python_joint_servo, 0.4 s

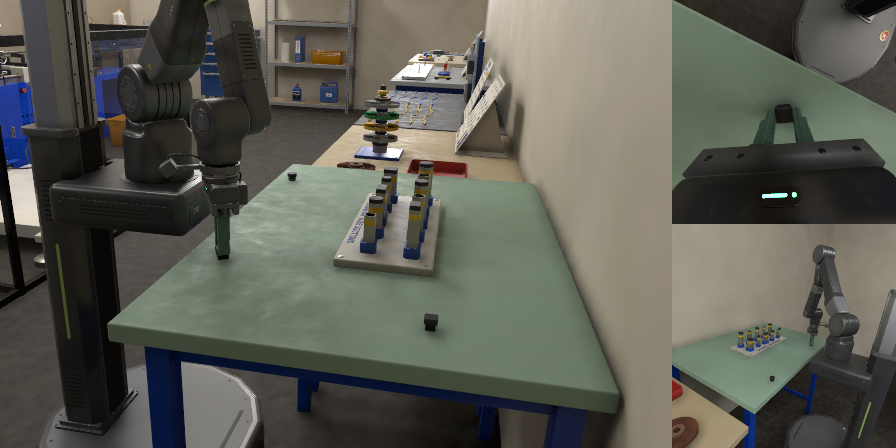R joints 33 42 120 0 18 -62, 288 -229 26, 0 0 -100, -48 88 0, 24. Torso joints 497. Base. Camera 664 -1194 431, -16 93 -33, 98 18 3
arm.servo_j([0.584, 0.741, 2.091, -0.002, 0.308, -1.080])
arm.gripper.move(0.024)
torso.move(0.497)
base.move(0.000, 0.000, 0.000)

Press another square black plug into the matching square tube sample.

arm.servo_j([0.574, 0.711, 2.093, -0.006, 0.336, -1.057])
arm.gripper.move(0.000)
